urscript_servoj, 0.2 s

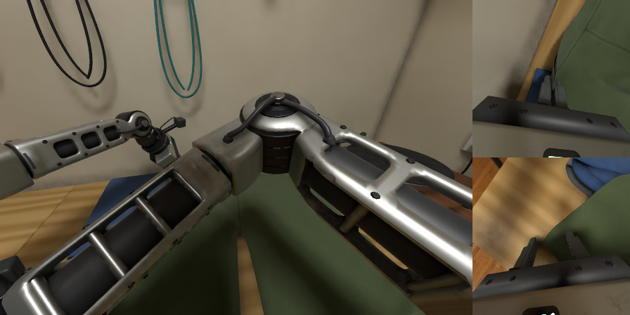R joints 105 -15 -101 108 -113 68 84, 275 193 797, 37 35 -86, 74 -67 4, 56. L joints 93 15 -93 54 -74 56 -48, 646 13 845, 33 -48 -81, -95 -19 -27, 4. Torso joints 245. Base. Head -14 29. Camera 128 -23 1146, 85 -22 -48, -25 -97 0
servoj([1.8243, -0.2704, -1.7692, 1.8928, -1.9749, 1.1823, 1.4706]) # right
rq_move(125) # right
servoj([1.6267, 0.2579, -1.6284, 0.9383, -1.2954, 0.9797, -0.8391]) # left
rq_move(246) # left
set_torso([0.245])
set_base([0.000, 0.000, 0.0000])
set_head([-0.2495, 0.4986])

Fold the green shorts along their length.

servoj([1.8215, -0.2747, -1.7740, 1.8878, -1.9728, 1.1824, 1.4683]) # right
rq_move(124) # right
rq_move(243) # left
set_base([0.000, 0.000, 0.0001])
